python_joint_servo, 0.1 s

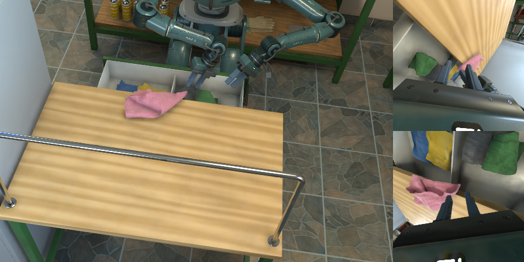R joints 89 5 -101 90 77 -101 62, 442 -27 858, 17 -40 -90, -34 83 -43, 30. L joints 62 63 -73 124 71 -42 -85, 447 123 898, 42 -61 -67, 38 -55 74, 34. Torso joints 337. Base. Camera 1728 38 2210, -61 -1 -79, -11 99 7
right.servo_j([1.562, 0.087, -1.769, 1.567, 1.350, -1.766, 1.090])
right.gripper.move(0.030)
left.servo_j([1.075, 1.106, -1.272, 2.172, 1.242, -0.737, -1.476])
left.gripper.move(0.034)
torso.move(0.337)
base.move(0.000, 0.000, 0.000)

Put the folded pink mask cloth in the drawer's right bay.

right.servo_j([1.561, 0.162, -1.712, 1.628, 1.389, -1.749, 1.154])
left.servo_j([1.075, 1.108, -1.271, 2.176, 1.238, -0.737, -1.472])
